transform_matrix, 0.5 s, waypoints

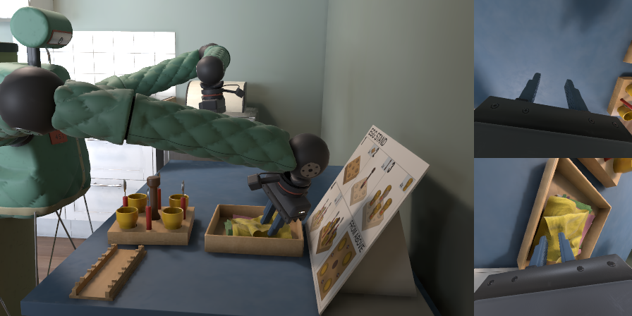R 865 -336 57, -37 37 -85, -60 60 52, 22. L 633 82 171, 11 1 -99, 0 -100 -1, 49. Base. Camera 994 -1276 419, -21 95 -22, 98 22 2
right matrix: -0.705 -0.605 -0.371 0.865 -0.710 0.600 0.369 -0.336 -0.001 0.523 -0.852 0.057; gripper: 0.022
left matrix: 0.994 0.004 0.106 0.633 0.003 -1.000 0.007 0.082 0.106 -0.007 -0.994 0.171; gripper: 0.049
base: 0.000 0.000 0.000

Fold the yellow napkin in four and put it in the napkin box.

right matrix: -0.704 -0.600 -0.379 0.859 -0.710 0.598 0.372 -0.330 0.003 0.531 -0.847 0.052
base: 0.000 0.000 -0.001
